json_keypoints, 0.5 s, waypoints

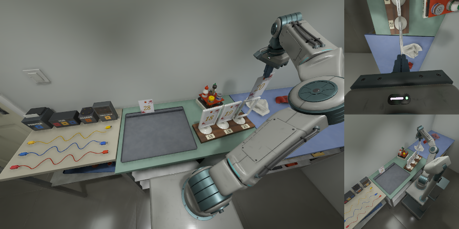R 475 -451 397, 3 -29 -96, 99 14 -1, 0. Base. Camera 1 136 714, 66 -12 -74, -17 -98 0
{"arm": {"points": [470.5, -415.7, 511.9, 464.5, -452.4, 397.4, 484.6, -449.6, 397.2]}, "base": [0.0, 0.0, 0.000]}

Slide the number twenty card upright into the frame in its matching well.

{"arm": {"points": [470.8, -408.4, 497.3, 464.9, -445.0, 382.7, 484.9, -442.2, 382.6]}, "base": [-0.2, 0.0, 0.001]}
